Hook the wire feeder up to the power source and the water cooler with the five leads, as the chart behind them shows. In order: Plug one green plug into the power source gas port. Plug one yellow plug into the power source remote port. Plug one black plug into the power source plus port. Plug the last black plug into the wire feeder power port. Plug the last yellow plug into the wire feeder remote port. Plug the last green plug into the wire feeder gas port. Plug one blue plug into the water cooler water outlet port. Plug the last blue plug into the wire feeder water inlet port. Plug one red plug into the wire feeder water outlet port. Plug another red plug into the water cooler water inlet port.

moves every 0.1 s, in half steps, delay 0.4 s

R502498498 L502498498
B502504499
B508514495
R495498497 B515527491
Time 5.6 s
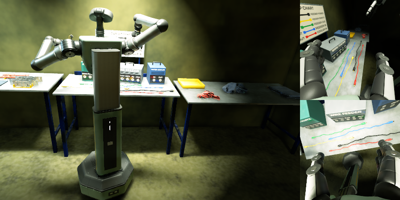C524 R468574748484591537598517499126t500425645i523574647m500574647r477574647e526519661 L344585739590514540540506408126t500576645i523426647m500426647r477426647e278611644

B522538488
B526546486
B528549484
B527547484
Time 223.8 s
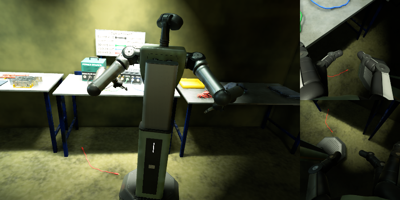C524 R624671595457574552576499565043t500469644i523601631m500530646r477600631e606604508 L449664678549568554574500432035t500527645i523398630m500475647r477399631e406626568

B469541460
B473536466
B476531470
L505500503 B480525475
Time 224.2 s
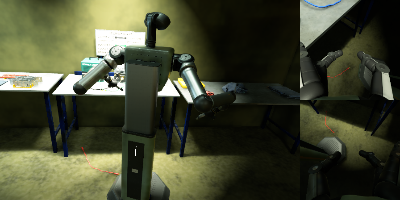C524 R603671568465574557585499553043t500469644i523601631m500530646r477600631e572604484 L441664675557568546563500423035t500527645i523398630m500475647r477399631e382626573

B485519481
B489514486
B493509491
hold
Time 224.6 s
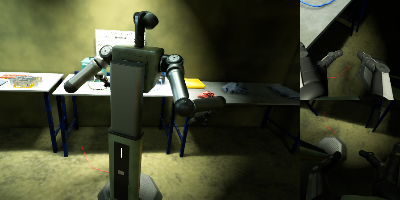C524 R586671552471574560589499545043t500469644i523601631m500530646r477600631e548604471 L435664674561568540556500417035t500527645i523398630m500475647r477399631e367626577

hold
hold
hold
hold
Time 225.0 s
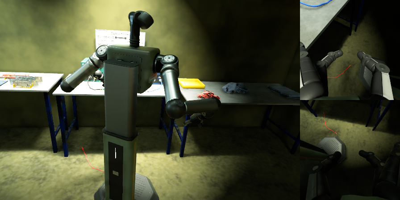C524 R581671547472574561591499542043t500469644i523601631m500530646r477600631e541604468 L433664673562568539553500415035t500527645i523398630m500475647r477399631e363626579

hold
L491514493502514500500
L486530486502528502500
L483536485503534504500
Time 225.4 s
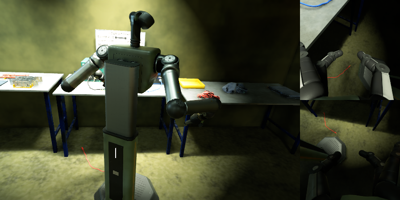C524 R581671548472574561591500542043t500469644i523601631m500530646r477600631e541604468 L434664674562569539553500415035t500527645i523398630m500475647r477399631e363626579

L483534485503534504500
L483534485502534502500e469466536
L485534484500536502500e463456545
L485536482501534504500e469460548
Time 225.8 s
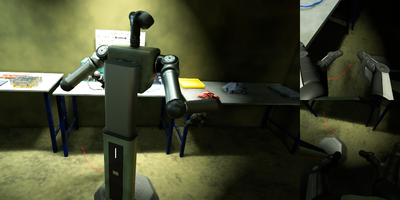C524 R581671547472574561591500542043t500469644i523601631m500530646r477600631e541604468 L432668671566569531541501409035t500527645i523398630m500475647r477399631e362625580

L483534485503534504500
L483534485502534502500
L485534484502534502500
L485534482503534504500
